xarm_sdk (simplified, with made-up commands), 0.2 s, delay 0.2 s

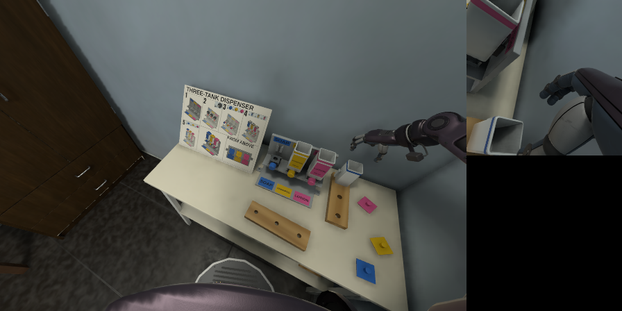R 540 -409 214, 4 -14 -99, 69 72 -7, 63, tips 12 1 105, 20 77 105, 6 77 105, -9 34 55, -18 33 50. Base. Head 7 52. Camera 126 5 670, 61 7 -79, 12 -99 0
arm.set_servo_cartesian([540.0, -408.9, 213.7, -176.0, 7.2, 136.6])
arm.set_gripper_position(670)
arm.move_thumb(12.4, 1.3, 104.7)
arm.move_index(20.3, 77.2, 105.3)
arm.move_middle(5.6, 77.5, 105.4)
arm.move_ring(-8.7, 33.6, 55.4)
arm.move_little(-18.1, 32.9, 50.1)
base.move(0.0, 0.0, 0.0)
head.move(6.7, 52.2)

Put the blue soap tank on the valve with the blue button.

arm.set_servo_cartesian([541.1, -419.3, 184.8, -179.1, 12.2, 153.2])
arm.set_gripper_position(671)
arm.move_thumb(12.5, 0.8, 104.7)
arm.move_index(20.3, 77.7, 105.3)
arm.move_middle(5.6, 78.4, 105.4)
arm.move_little(-17.9, 32.9, 49.6)
